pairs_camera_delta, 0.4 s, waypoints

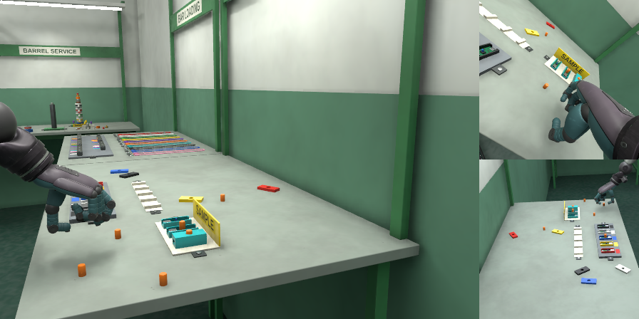R -282 128 713, 3 97 24, 89 -13 43, 23, tips 16 20 107, 17 73 108, 6 44 74, -10 40 66, -21 39 60. Base. Camera 302, -1 -98 -19

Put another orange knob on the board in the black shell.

position x=+30 y=+33 z=-82 rotation rx=-1.8 ry=-0.5 rz=-1.3 grip=-1 thumb thumb_x=+0 thumb_y=+0 thumb_z=+0 middle middle_x=+0 middle_y=+0 middle_z=+0 ring ring_x=+0 ring_y=+0 ring_z=+0 little little_x=+0 little_y=+0 little_z=-1 | base forward=+0 left=+0 turn_left=+0.0
